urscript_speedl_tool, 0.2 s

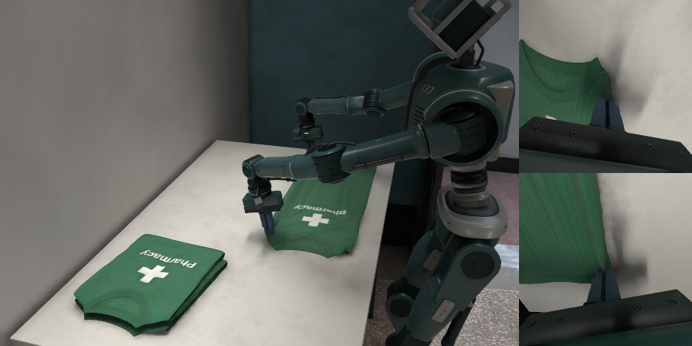R 207 827 1995, 20 98 -5, -94 20 27, 4. L 25 827 1408, 20 98 -6, -94 21 28, 4. Base. Camera 1658, 0 41 91, 100 1 0

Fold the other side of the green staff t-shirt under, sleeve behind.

speedl(in_tool([0.002, 0.004, 0.002, 0.03, 0.00, 0.00]), a=5) # right
rq_move(255) # right
speedl(in_tool([-0.001, 0.005, 0.001, 0.00, 0.00, 0.00]), a=5) # left
rq_move(255) # left
set_base([0.000, 0.000, 0.00])
